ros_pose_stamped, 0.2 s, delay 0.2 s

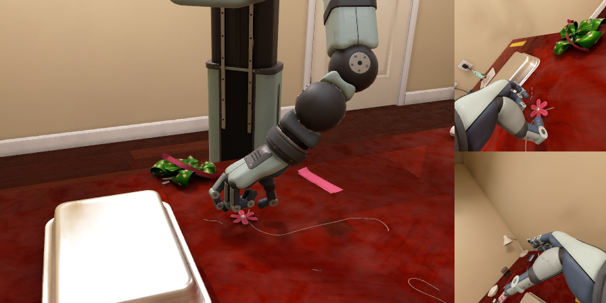R 488 -80 429, 51 86 -6, 86 -51 8, 81, tips 13 -10 103, 18 89 104, 3 90 105, -11 90 102. L 530 274 16, -6 -8 -99, -61 79 -3, 28, tips 13 -11 91, 13 -68 92, 5 -36 62, -8 -34 56. Camera 1124 526 395, -83 -39 -40, -43 90 0
right_pose: {position: {x: 0.4884, y: -0.0797, z: 0.4290}, orientation: {x: -0.619, y: -0.386, z: -0.608, w: 0.313}}
right_gripper: {position: 0.0806}
right_thumb: {thumb_x: 0.0125, thumb_y: -0.0103, thumb_z: 0.1033}
right_index: {index_x: 0.0178, index_y: 0.0890, index_z: 0.1043}
right_middle: {middle_x: 0.0033, middle_y: 0.0896, middle_z: 0.1053}
right_ring: {ring_x: -0.0106, ring_y: 0.0899, ring_z: 0.1022}
left_pose: {position: {x: 0.5305, y: 0.2743, z: 0.0163}, orientation: {x: 0.323, y: -0.945, z: 0.029, w: 0.041}}
left_gripper: {position: 0.0283}
left_thumb: {thumb_x: 0.0132, thumb_y: -0.0113, thumb_z: 0.0908}
left_index: {index_x: 0.0132, index_y: -0.0679, index_z: 0.0917}
left_middle: {middle_x: 0.0055, middle_y: -0.0364, middle_z: 0.0622}
left_ring: {ring_x: -0.0084, ring_y: -0.0338, ring_z: 0.0556}

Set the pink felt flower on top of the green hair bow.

right_pose: {position: {x: 0.4884, y: -0.0796, z: 0.4289}, orientation: {x: -0.619, y: -0.386, z: -0.608, w: 0.313}}
left_pose: {position: {x: 0.5302, y: 0.2735, z: 0.0003}, orientation: {x: 0.322, y: -0.945, z: 0.030, w: 0.040}}
left_gripper: {position: 0.0255}
left_thumb: {thumb_x: 0.0132, thumb_y: -0.0126, thumb_z: 0.0908}
left_index: {index_x: 0.0132, index_y: -0.0654, index_z: 0.0915}
left_middle: {middle_x: 0.0054, middle_y: -0.0363, middle_z: 0.0629}
left_ring: {ring_x: -0.0084, ring_y: -0.0328, ring_z: 0.0556}
